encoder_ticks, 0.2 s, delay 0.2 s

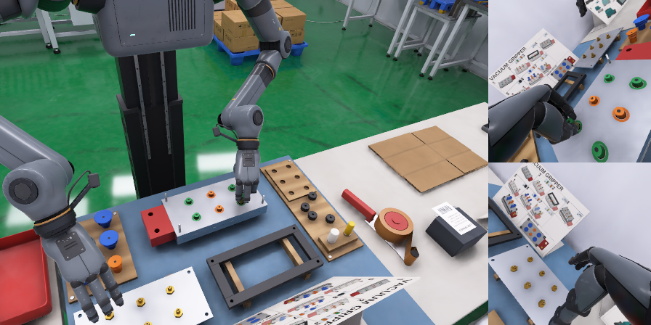R joints 35 78 -68 111 34 -32 55, 557 -286 193, 0 1 -100, 97 25 0, 96, tips 17 -13 122, 29 106 123, 6 107 125, -18 107 121. L joints -10 43 -50 117 -11 -45 46, 392 117 91, 7 -1 -100, -92 38 -6, 6, tips 17 -36 124, 24 -58 125, 6 -58 124, -14 -43 56. Torso joints 859. Base. Camera 937 -230 821, -62 39 -68, 46 88 9
2443,2939,1270,3306,2439,1685,2676,96,17,-13,122,29,106,123,6,107,125,-18,107,121,1938,2535,1477,3376,1921,1541,2572,6,17,-36,124,24,-58,125,6,-58,124,-14,-43,56,859,0,0,2048

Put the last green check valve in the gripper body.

2443,2938,1270,3305,2439,1685,2676,96,17,-13,122,29,106,124,6,107,125,-18,107,121,1937,2528,1476,3361,1915,1550,2573,0,19,-54,117,24,-47,121,6,-51,120,-13,-43,56,859,0,0,2048
